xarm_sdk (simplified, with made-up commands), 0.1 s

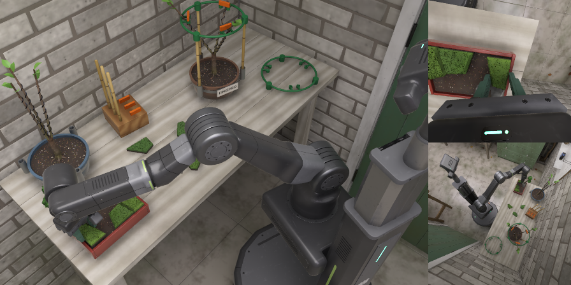R 221 676 72, 0 0 -100, -55 84 0, 40. Base. Camera -442 607 1062, 59 -30 -75, -47 -88 -2
arm.set_servo_cartesian([220.6, 675.6, 71.7, -179.8, 0.0, -146.7])
arm.set_gripper_position(312)
base.move(0.0, 0.0, 0.0)

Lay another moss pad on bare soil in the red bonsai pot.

arm.set_servo_cartesian([220.8, 675.1, 64.3, -179.8, 0.0, -146.7])
arm.set_gripper_position(426)
